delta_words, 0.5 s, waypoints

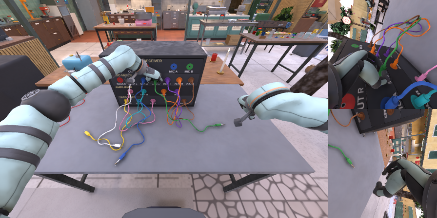R 333 323 301, 53 85 6, -3 -5 100, 14, tips 15 21 90, 15 58 92, 5 37 62. L -44 322 510, 4 90 43, -100 5 -1, 2, tips 14 -28 90, 16 -47 92, 5 -38 53. Base. Head 0 35. Camera 520, 0 71 70, 100 0 0

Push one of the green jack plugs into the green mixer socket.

R down 1 away 1 tipaway 0 open 1t500500500i500501499m500500500 L left 2 up 1 away 12 tipaway 0 close 2t503477486i505522483m500501501 B500500500 E499500
